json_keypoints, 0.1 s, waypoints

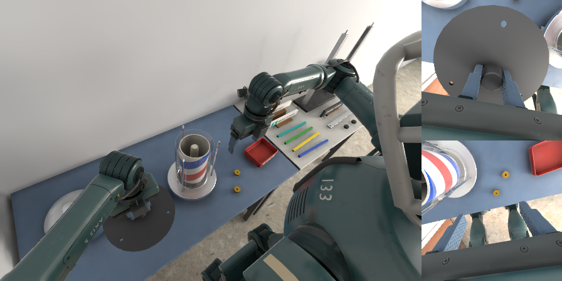R 364 -42 274, 1 0 -100, -1 -100 0, 88. L 360 307 208, 1 0 -100, 1 -100 0, 31. Base. Camera 122 315 766, 47 -43 -77, -56 -82 11
{"right": {"points": [362.2, -42.0, 393.8, 363.9, 11.4, 273.6, 363.2, -96.3, 274.0]}, "left": {"points": [358.8, 307.2, 328.3, 359.7, 281.7, 208.3, 359.4, 332.9, 208.4]}, "base": [0.0, 0.0, 0.000]}

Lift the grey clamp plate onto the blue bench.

{"right": {"points": [372.4, 24.9, 412.8, 373.9, 78.3, 292.6, 373.2, -29.4, 293.0]}, "left": {"points": [358.1, 309.7, 255.3, 359.2, 289.8, 135.2, 358.7, 331.2, 135.5]}}
